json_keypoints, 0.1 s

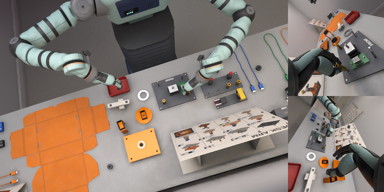R 427 -205 241, -1 0 -100, 54 84 0, 42, tips 13 12 105, 20 67 106, 5 67 106. L 491 108 68, 4 -4 -100, -27 96 -5, 5, tips 12 -30 104, 20 -48 105, 5 -49 105. Base. Camera 854 -46 1124, -36 -5 -93, 26 95 -15
{"right": {"points": [427.5, -205.1, 361.4, 410.2, -231.3, 241.5, 443.5, -178.9, 241.3], "thumb": [12.7, 11.8, 104.6], "index": [20.4, 66.6, 105.7], "middle": [5.5, 66.5, 105.7]}, "left": {"points": [487.2, 113.1, 187.8, 488.0, 120.5, 67.4, 494.8, 96.3, 68.6], "thumb": [12.4, -30.4, 104.0], "index": [20.5, -47.5, 105.0], "middle": [4.6, -48.7, 105.3]}, "base": [0.0, 0.0, 0.000]}

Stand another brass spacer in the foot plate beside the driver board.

{"right": {"points": [427.8, -205.3, 361.3, 410.4, -231.6, 241.4, 443.7, -179.0, 241.2], "index": [20.4, 66.7, 105.7], "middle": [5.5, 67.1, 105.6]}, "left": {"points": [487.1, 113.3, 171.1, 488.8, 118.3, 50.8, 494.2, 99.1, 51.7], "thumb": [13.4, -41.9, 99.8], "index": [19.0, -41.5, 102.8], "middle": [4.6, -43.1, 102.7]}}
